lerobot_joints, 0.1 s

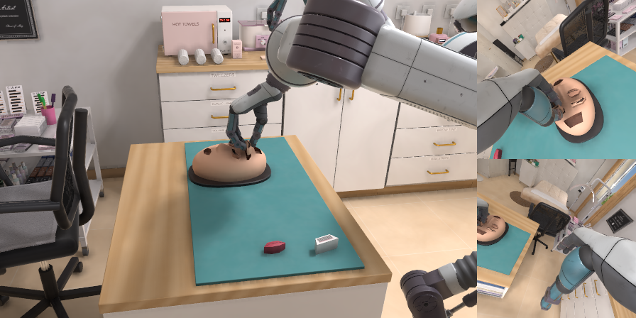R joints 36 81 49 112 88 -103 15, 515 -587 1158, 0 0 -100, 100 0 0, 119, tips 21 -14 152, 30 130 154, 6 130 155. L joints 147 6 -105 106 72 -85 111, 667 -196 914, 0 1 -100, -98 -18 0, 8, tips 22 -45 153, 30 -72 155, 5 -74 154. Torso joints 284. Base. Camera 679 849 1371, 1 -90 -44, -100 -1 0
{"right_j1.pos": 36.3, "right_j2.pos": 81.1, "right_j3.pos": 48.7, "right_j4.pos": 111.9, "right_j5.pos": 87.6, "right_j6.pos": -103.5, "right_j7.pos": 15.5, "right_grip.pos": 100, "right_thumb_x.pos": 21.3, "right_thumb_y.pos": -13.6, "right_thumb_z.pos": 151.9, "right_index_x.pos": 30.0, "right_index_y.pos": 129.6, "right_index_z.pos": 153.6, "right_middle_x.pos": 5.7, "right_middle_y.pos": 130.2, "right_middle_z.pos": 154.5, "left_j1.pos": 147.1, "left_j2.pos": 6.3, "left_j3.pos": -104.9, "left_j4.pos": 106.1, "left_j5.pos": 72.1, "left_j6.pos": -85.2, "left_j7.pos": 111.2, "left_grip.pos": 7, "left_thumb_x.pos": 21.5, "left_thumb_y.pos": -44.9, "left_thumb_z.pos": 153.1, "left_index_x.pos": 30.0, "left_index_y.pos": -72.5, "left_index_z.pos": 154.8, "left_middle_x.pos": 5.5, "left_middle_y.pos": -73.7, "left_middle_z.pos": 154.2, "t1.pos": 284.2, "forward.pos": 0.0, "left.pos": 0.0, "turn_left.pos": 0.0}

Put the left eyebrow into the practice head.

{"right_j1.pos": 36.3, "right_j2.pos": 81.1, "right_j3.pos": 48.7, "right_j4.pos": 111.9, "right_j5.pos": 87.6, "right_j6.pos": -103.5, "right_j7.pos": 15.5, "right_grip.pos": 100, "right_thumb_x.pos": 21.2, "right_thumb_y.pos": -13.5, "right_thumb_z.pos": 151.9, "right_index_x.pos": 30.0, "right_index_y.pos": 129.5, "right_index_z.pos": 153.6, "right_middle_x.pos": 5.7, "right_middle_y.pos": 130.2, "right_middle_z.pos": 154.5, "left_j1.pos": 146.7, "left_j2.pos": 6.2, "left_j3.pos": -105.2, "left_j4.pos": 106.1, "left_j5.pos": 71.6, "left_j6.pos": -85.0, "left_j7.pos": 111.6, "left_grip.pos": 0, "left_thumb_x.pos": 23.3, "left_thumb_y.pos": -57.7, "left_thumb_z.pos": 149.3, "left_index_x.pos": 29.7, "left_index_y.pos": -63.7, "left_index_z.pos": 151.9, "left_middle_x.pos": 5.9, "left_middle_y.pos": -69.7, "left_middle_z.pos": 153.1, "t1.pos": 284.2, "forward.pos": 0.0, "left.pos": 0.0, "turn_left.pos": 0.0}
